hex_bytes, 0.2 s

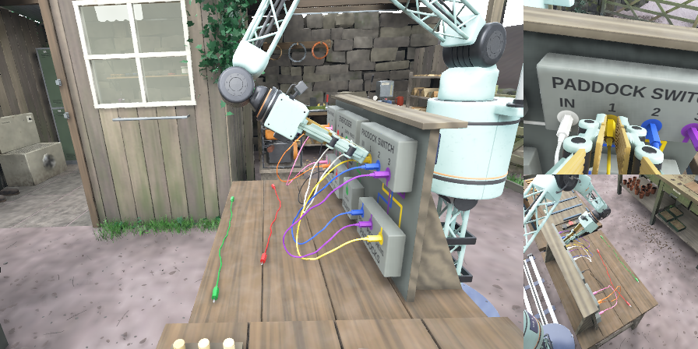R 231 195 735, 87 49 -5, -6 0 -100, 13. Camera 494, -1 32 95, 100 4 0

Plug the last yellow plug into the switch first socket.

800801801800800800DD8
